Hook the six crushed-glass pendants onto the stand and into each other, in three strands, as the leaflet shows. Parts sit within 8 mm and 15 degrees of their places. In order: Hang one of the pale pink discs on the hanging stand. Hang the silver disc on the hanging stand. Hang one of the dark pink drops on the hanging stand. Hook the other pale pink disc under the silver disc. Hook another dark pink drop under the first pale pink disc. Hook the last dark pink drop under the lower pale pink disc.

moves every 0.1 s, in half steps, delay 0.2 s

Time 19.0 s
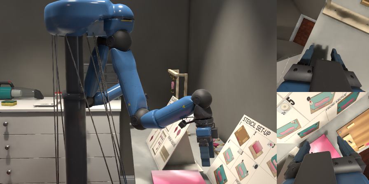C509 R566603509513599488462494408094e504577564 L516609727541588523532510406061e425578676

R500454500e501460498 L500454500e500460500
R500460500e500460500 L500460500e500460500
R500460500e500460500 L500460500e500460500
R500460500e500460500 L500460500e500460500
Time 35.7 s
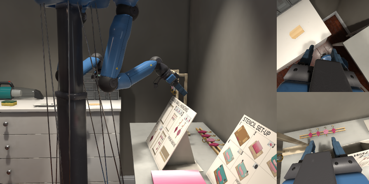C509 R568568650565576497502495400058e467546612 L444575762523588541577510437061e394544670

R560544467501502536500
R561550469501502536500
R561560469501500536500
R557568467501500533500
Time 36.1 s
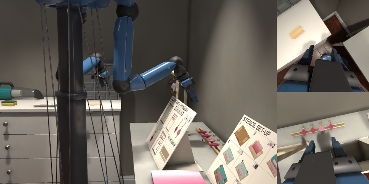C509 R582578643541591497502495400058e488549624 L444575762523588541577510437061e394544670

R553574468502500530500
R549580468501500529500
R543584467501498529500
R536584467501498526500
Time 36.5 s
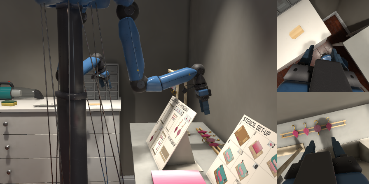C509 R595594636516599498504497400058e509546626 L444575762523588541577510437061e394544670

R530584469502498520500
R520576473502500516500
R512558479501500512500
R505538487500498507500
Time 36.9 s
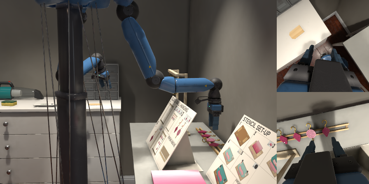C509 R603613629497600499505499400058e527540625 L444575762523588541577510437061e394544670

R500522493
R499512496500500500500
hold
hold
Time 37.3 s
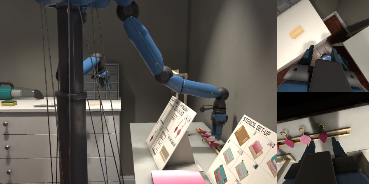C509 R604621626492600499506500400058e533537625 L444575762523588541577510437061e394544670

hold
R498512501
R499526498
R499528498
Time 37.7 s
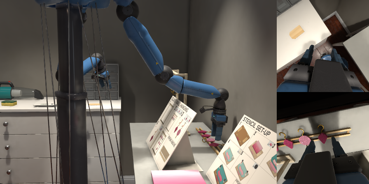C509 R604622626492600499506500400058e533536625 L444575762523588541577510437061e394544670

R499526498
R502524499
R500520500
R500516500
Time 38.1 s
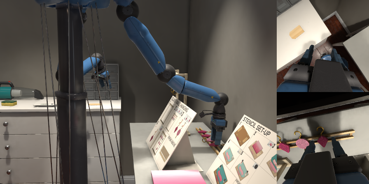C509 R604629626492600499506500400058e537534625 L444575762523588541577510437061e394544670

R500510500
R500504500
hold
hold
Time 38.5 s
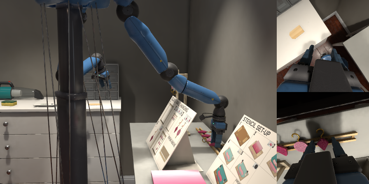C509 R604631626492600499506500400058e539533625 L444575762523588541577510437061e394544670

R498500501500500500477
hold
R500500500
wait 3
R500498500500500500493
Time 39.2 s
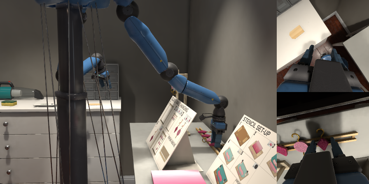C509 R604631626492600499506500400040e539533625 L444575762523588541577510437061e394544670

hold
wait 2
R500482500
R500460500
R497440507500500497500
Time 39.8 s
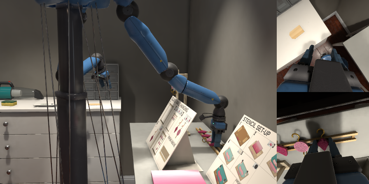C509 R604631626492600499506500400039e538534625 L444575762523588541577510437061e394544670

R496422515501502492500
R490414524500502486500
R482410530501502480500
R475410534502504474500
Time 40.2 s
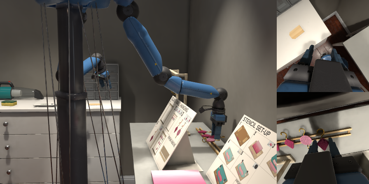C509 R603616628497600500505500400039e525541625 L444575762522588541577510437061e394544670

R467410536502504472500
R460412538501504470500
R458414537501504467500
R452416536502504464500
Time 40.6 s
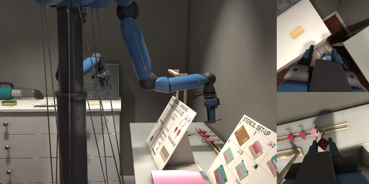C509 R597596636517598501503500400039e505547626 L444575762522588541577510437061e394544671

R449420536503502463500
R448428534503502463500
R445434534503502463500
R444442535506500464500
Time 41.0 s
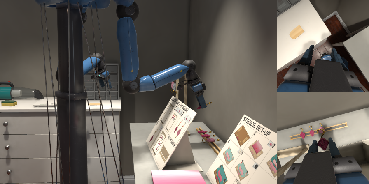C509 R586578644543590502500502400039e484549623 L444575762522588541577510437061e394544671

R445450534506500464500
R447458535506498464500
R447464540508496463500
R447478550509496464500
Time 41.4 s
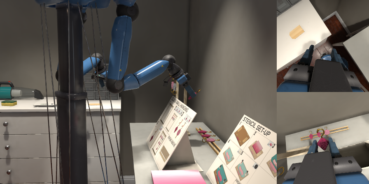C509 R574566651566575504500506400039e465546611 L444575762522588541577510437061e394544670

R447494560507494468500
R446508565506494474500
R444518569502496479500
R441522573500496483500
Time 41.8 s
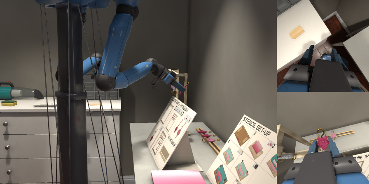C509 R561562662582556511506510401039e465541593 L444575762523588541577510437061e394544670

R440522574500498483500
R440518579499500481500
R446510590496502481500
R458504596497502482500
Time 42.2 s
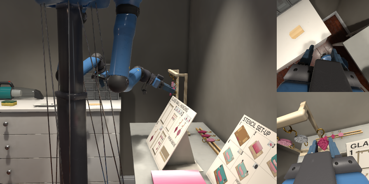C509 R548566678590542513509510401039e483544593 L444575762522588541577510437061e394544670

R471500601497502482500
R485496604496502483500
R498492604496502483500
R510490601496502481500
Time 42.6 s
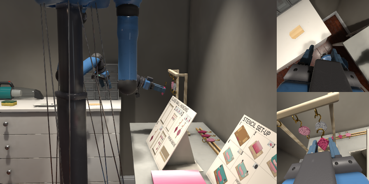C509 R539567699595529511509506401039e487549616 L444575762522588541577510437061e394544670

R522490594496502481500
R530490584496502483500
R532490563496502488500
R527494538499502491500
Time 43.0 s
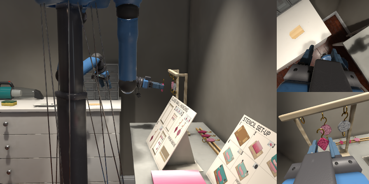C509 R542565721599514508507502400039e486548640 L444575762522588541577510437061e394544670

R519496521498500494500
R511498509
R504498502500500500500
hold
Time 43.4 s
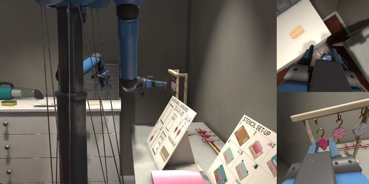C509 R547564730599508506506500400039e487546647 L444575762522588541577510437061e394544670

hold
R504496499507500500500
R509492499516500501500
R513490498523500501500
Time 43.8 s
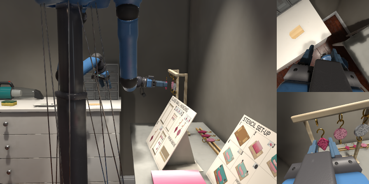C509 R547563730599508506506501400039e487546647 L444575762523588541577510437061e394544670

R516488498528500502500
R518486497531500503500
R517486500528500502500
R519488506524500500500
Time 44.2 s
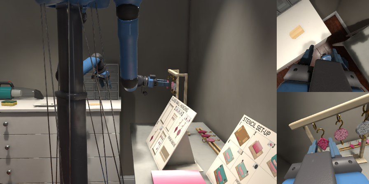C509 R550561729599509508506520402039e488546645 L444575762523588541577510437061e394544670

R519490513520500501500
R512496521508500501500
R503502522496500501500
R499504513487500499500
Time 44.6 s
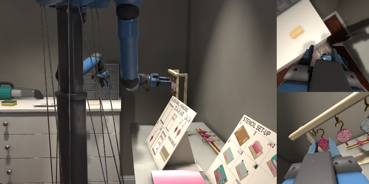C509 R554559731599508509505536407039e489546648 L444575762523588541577510437061e394544670

R500504503484500499500
R499504498483500500500
R500504497483500500500
R500504497483500500500
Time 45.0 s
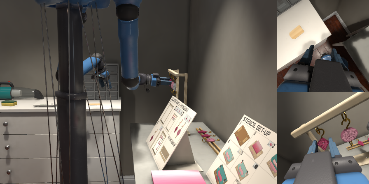C509 R555560734599509508506527404039e489545650 L444575762523588541577510437061e394544670

R500504497484500499500
R499504496484500499500
R499504496483500500500
R499502496484500499500
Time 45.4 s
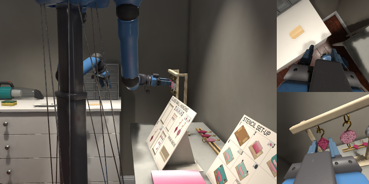C509 R555561733599509507506514401039e489545650 L444575762523588541577510437061e394544670

R501502494487500499500
R501500494488500501500
R499500496490500500500
hold
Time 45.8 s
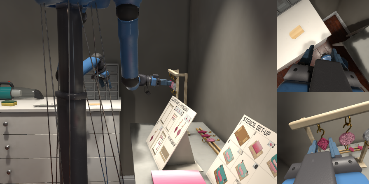C509 R555562732599509506506503400039e489545650 L444575762523588541577510437061e394544670

hold
hold
R500500500500500500514
hold
hold
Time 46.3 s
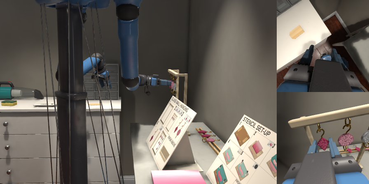C509 R555562732599509506506500400039e489545650 L444575762523588541577510437061e394544670

R500498500
hold
hold
R492500499
R477498499
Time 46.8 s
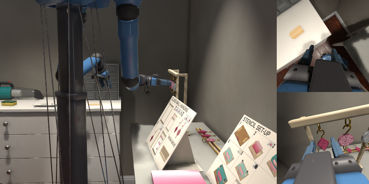C509 R555562732599509506506500400053e489545650 L444575762523588541577510437061e394544670

R460492496
R444484493500500503500
R448466478500500507500
R469442456502502516500
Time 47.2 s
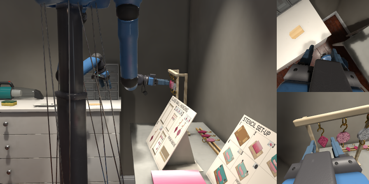C509 R546560731599510506506500400053e487546648 L444575762522588541577510437061e394544670

R490428441500502524500
R504424436500500527500
R516426432500500527504
R526432433501500529500
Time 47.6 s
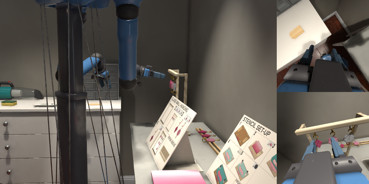C509 R542545719596526506506501400053e487548638 L444575762523588541577510437061e394544670

R540442432501502529506
R552454432501502529500
R562466432499500530508
R573480434499500530500
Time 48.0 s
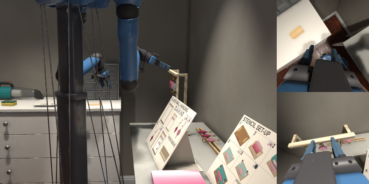C509 R551533704588548506506502400059e489548635 L444575762523588541577510437061e394544670

R577494436501502529500
R578506437501502529500
R577516439499500530504
R575526440499500530500
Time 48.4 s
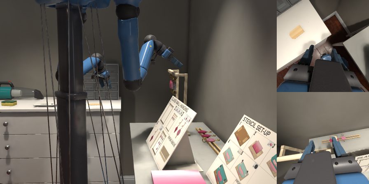C509 R568531690574567506506503400061e495548637 L444575762523588541577510437061e394544670

R571538440501500529500
R566548441501500529500
R560558443498498528500
R553566443500498527500
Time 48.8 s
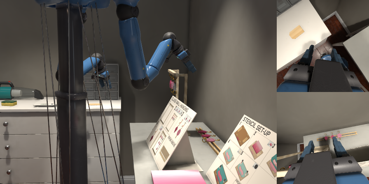C509 R584539677557582507505504400065e505546638 L444575762523588541577510437061e394544670

R544574447500500527500
R536582450498500526500
R529588455497498524500
R524590461497498524500
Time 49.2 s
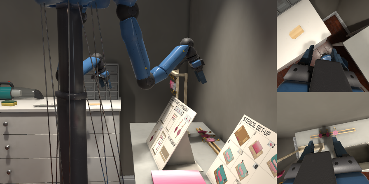C509 R595556666538592506506505400065e511545634 L444575762523588541577510437061e394544670

R520594466498500521500
R516596467497500520500
R511596468497500520500
R508598470497500520500
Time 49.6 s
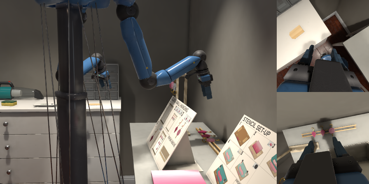C509 R600577658521598505506503400065e514544632 L444575762523588541577510437061e394544670

R508598473497500520500
R508598473495500518500
R506596471497500517500
R504594475497500517500
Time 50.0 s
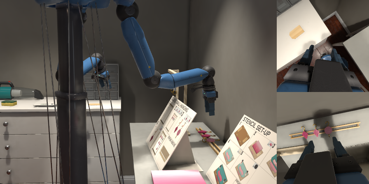C509 R602600651506600502506501400065e520542631 L444575762523588541577510437061e394544670

R504580478498500514500
R499560481499500508500
R498540487499500506500
R497522492
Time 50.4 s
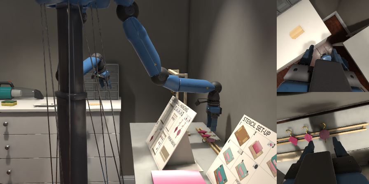C509 R602618646495600500506500400065e529538632 L444575762523588541577510437061e394544670

R498510497498500501500
hold
R503498500500500500500
hold
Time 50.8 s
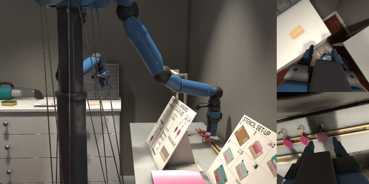C509 R602621645493600499506500400065e532537632 L444575762523588541577510437061e394544670

R500500500
hold
hold
R498512501
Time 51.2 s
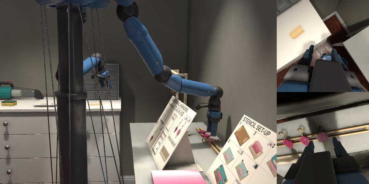C509 R602621645493600499506500400065e532537632 L444575762522588541577510437061e394544670

R498524501
R501528502
R501528502
R500524500
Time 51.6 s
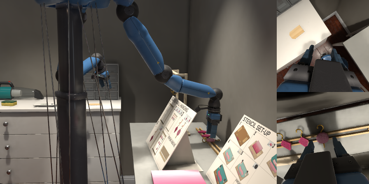C509 R602626645493600499506500400065e534535632 L444575762523588541577510437061e394544670

R499520498
R497516500
R500510500
hold
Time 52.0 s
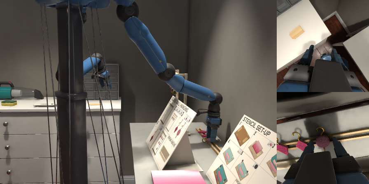C509 R602631645493600499506500400065e537534633 L444575762523588541577510437061e394544670

hold
R500500500500502500478
hold
hold
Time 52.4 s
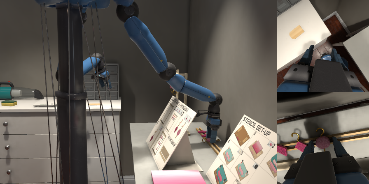C509 R602631645493600499505500400065e538533633 L444575762523588541577510437061e394544670

hold
hold
hold
R500500500500500500493
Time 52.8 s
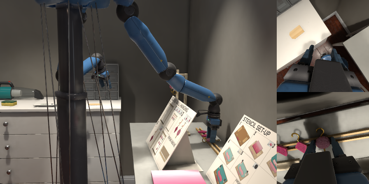C509 R602631645493600499505500400047e538533633 L444575762523588541577510437061e394544670

hold
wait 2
R500480500
R500458500
R497438502499500496500
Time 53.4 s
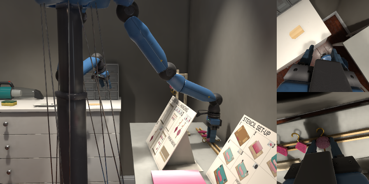C509 R602629645493600499505500400047e536534633 L444575762522588541577510437061e394544670

R495420506500500490500
R489410508500500486500
R484408509499502481500
R475406510499502474500
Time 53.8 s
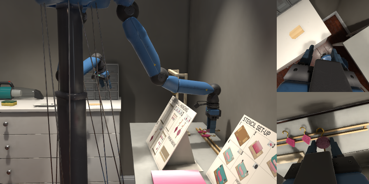C509 R601613646501600500505499400047e523541631 L444575762522588541577510437061e394544670

R467402509500502468500
R460404509500502466500
R455408509501502463500
R451416507501500463500
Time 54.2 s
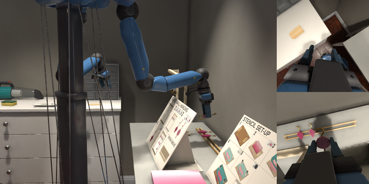C509 R594592648524597499503499400047e504547628 L444575762522588541577510437061e394544671

R450424506501500463500
R449434507502500462500
R450444509502500462500
R449452511502498462500
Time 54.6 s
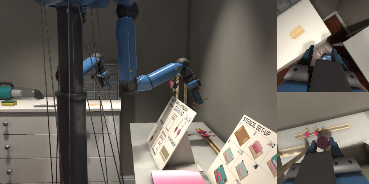C509 R583575650550586501502499400047e483549622 L444575762522588541577510437061e394544670

R448458512502498462500
R449462519502496462500
R451468527502494462500
R451480542502494464500
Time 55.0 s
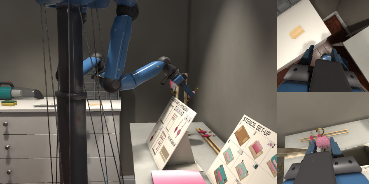C509 R572565652573569503504500400047e464545609 L444575762522588541577510437061e394544670

R452494561503494469500
R452508571502494472500
R447526571499498474500
R444542566497500475500
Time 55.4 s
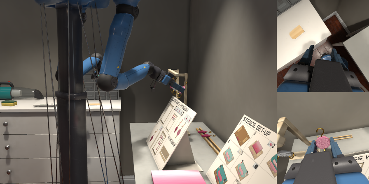C509 R560563664587548507508500400047e468541592 L444574762523588541577510437061e394544670

R445558558500500473500
R455568554503502469500
R474570557503502469500
R493564559504502470500
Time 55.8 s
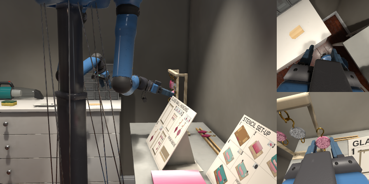C509 R549575678596528507507499400047e484545595 L444575762522588541577510437061e394544670

R507550551504502478500
R512534538502500486500
R511520522501500492500
R505510511499500496500
